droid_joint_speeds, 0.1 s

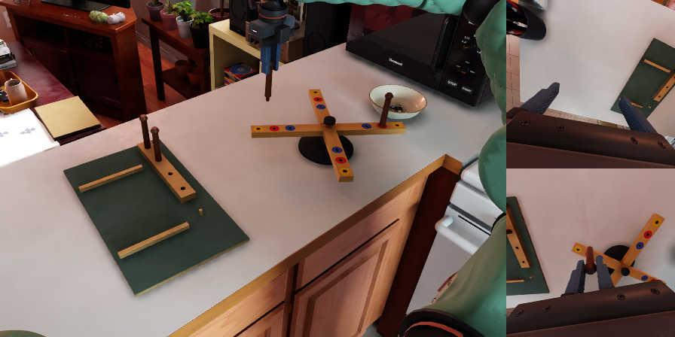R joints 121 44 -106 99 -67 93 53, 774 -213 1142, 0 0 -100, 0 -100 0, 20. L joints 132 52 -117 75 112 -103 20, 826 523 1243, 0 0 -100, 0 -100 0, 110. Torso joints 556. Camera 44 547 1655, 56 -55 -62, -69 -73 2

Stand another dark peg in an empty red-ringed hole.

[0.09, 0.33, -0.10, 0.05, -0.06, 0.08, -0.28, 0.91, 0.01, -0.01, 0.00, -0.02, 0.00, -0.01, -0.01, 0.00, -0.012]
